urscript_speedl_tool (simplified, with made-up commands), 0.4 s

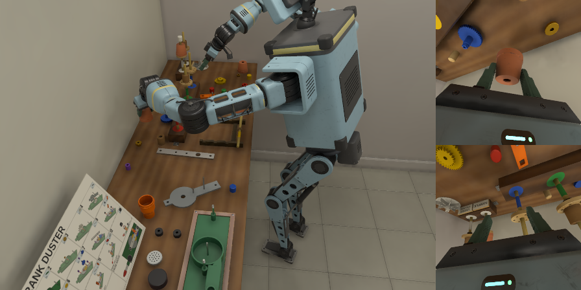R -91 890 1676, -55 83 12, -21 0 -98, 74. L -343 930 1319, -29 88 37, -79 0 -62, 51. Base. Camera 1877, -1 65 76, 100 2 0

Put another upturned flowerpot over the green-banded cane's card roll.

right: speedl(in_tool([0.137, -0.183, -0.020, -0.02, 0.07, -0.05]), a=5)
right: rq_move(83)
left: speedl(in_tool([-0.106, -0.076, -0.182, -0.20, -0.01, -0.37]), a=5)
left: rq_move(147)
set_base([0.000, 0.000, 0.000])
